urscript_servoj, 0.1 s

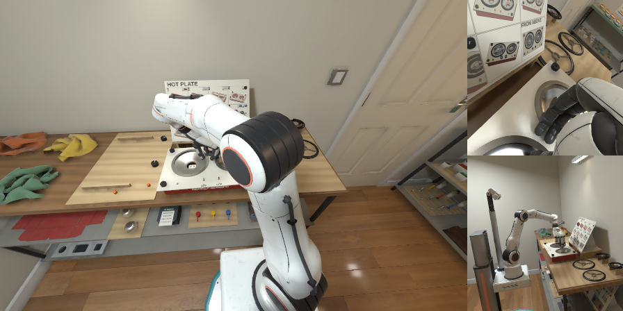R joints -36 20 88 -60 105 89, 556 228 92, -2 11 -99, 16 -98 -11, 21, tips 21 46 177, 32 88 177, 9 87 178, -14 56 89, -30 55 80. Torso joints 432. Base. Head -5 45. Camera 22 151 621, 70 -6 -71, -9 -100 0
servoj([-0.6199, 0.3567, 1.5378, -1.0513, 1.8286, 1.5516])
rq_move(216)
set_thumb([0.021, 0.046, 0.177])
set_index([0.032, 0.088, 0.177])
set_middle([0.009, 0.087, 0.178])
set_ring([-0.014, 0.056, 0.089])
set_little([-0.030, 0.055, 0.080])
set_torso([0.432])
set_base([0.000, 0.000, 0.0000])
set_head([-0.0873, 0.7869])

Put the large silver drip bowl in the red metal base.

servoj([-0.6192, 0.3591, 1.5387, -1.0507, 1.8280, 1.5488])
rq_move(201)
set_thumb([0.021, 0.043, 0.176])
set_index([0.033, 0.095, 0.178])
set_middle([0.009, 0.090, 0.178])
set_ring([-0.014, 0.056, 0.092])
set_little([-0.030, 0.054, 0.083])
set_base([0.000, 0.000, 0.0001])
set_head([-0.0874, 0.7839])
